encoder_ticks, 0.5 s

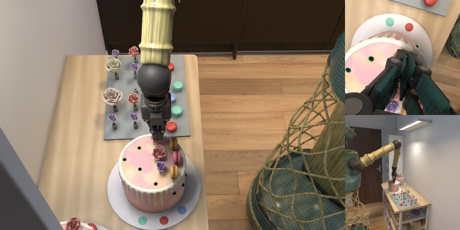R joints 130 34 19 114 -67 -39 -8, 666 -283 212, 0 1 -100, -83 56 1, 4. Torso joints 802. Camera 1009 277 1169, -34 -49 -80, -82 58 0
3523,2430,2269,3341,1289,1602,1956,4,802

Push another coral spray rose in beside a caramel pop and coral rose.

3556,2438,2266,3351,1304,1583,1976,18,801
